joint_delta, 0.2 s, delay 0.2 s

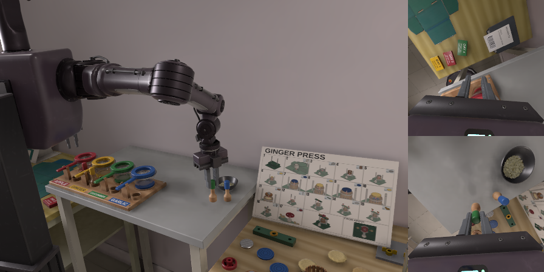R joints 84 115 -109 114 -66 -7 43, 222 -517 105, 0 0 -100, 69 -72 0, 18. L joints 100 41 -124 92 -62 6 3, 501 243 113, 0 0 -100, 68 -74 0, 24. Torso joints 916. Base. Camera -748 -776 636, 91 26 -33, 25 -97 -7

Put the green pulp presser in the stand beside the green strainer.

R532407557587405492651490 L495498499497505497500500 T505 B500500500
